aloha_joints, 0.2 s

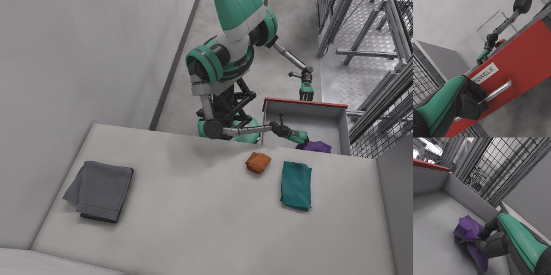R joints 49 29 -70 90 16 -31 40, 564 26 764, 29 22 -93, 76 54 37, 0, tips 17 39 123, 21 54 126, 7 53 126, -12 48 122, -27 49 109. L joints -14 38 7 88 126 -59 -104, 395 281 722, 37 -52 -77, -44 63 -64, 0, tips 17 -40 123, 23 -53 125, 6 -52 125, -12 -56 121, -27 -55 109. Torso joints 239. Base. Camera 709 -722 1950, -40 29 -87, 68 72 -8
[-0.248, 0.658, 0.117, 1.537, 2.191, -1.035, -1.823, 0.00, 0.017, -0.040, 0.123, 0.023, -0.053, 0.125, 0.006, -0.052, 0.125, -0.012, -0.056, 0.121, -0.027, -0.055, 0.109, 0.861, 0.509, -1.218, 1.566, 0.275, -0.539, 0.706, 0.00, 0.017, 0.039, 0.123, 0.021, 0.054, 0.126, 0.007, 0.053, 0.126, -0.012, 0.048, 0.122, -0.027, 0.049, 0.109, 0.239, 0.000, 0.000, 0.000]

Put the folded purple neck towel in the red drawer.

[-0.248, 0.663, 0.120, 1.539, 2.197, -1.034, -1.809, 0.00, 0.020, -0.074, 0.104, 0.019, -0.035, 0.116, 0.005, -0.043, 0.119, -0.012, -0.052, 0.120, -0.028, -0.052, 0.109, 0.845, 0.515, -1.214, 1.572, 0.262, -0.534, 0.711, 0.00, 0.021, 0.075, 0.103, 0.019, 0.030, 0.115, 0.005, 0.041, 0.119, -0.012, 0.047, 0.122, -0.027, 0.049, 0.109, 0.239, 0.000, 0.000, 0.000]
